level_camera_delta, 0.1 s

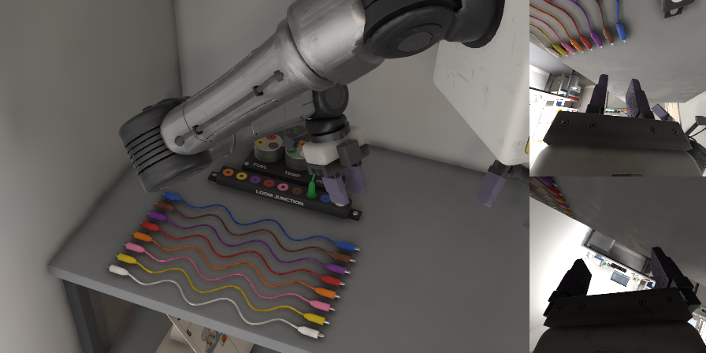R 398 844 863, -48 71 -52, 85 52 -6, 94. L 138 854 922, 30 88 -38, 79 -1 61, 31. Base. Camera 1827, 0 66 75, 100 0 0

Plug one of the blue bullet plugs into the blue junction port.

R500500500 L504527497490476490500 B500500500
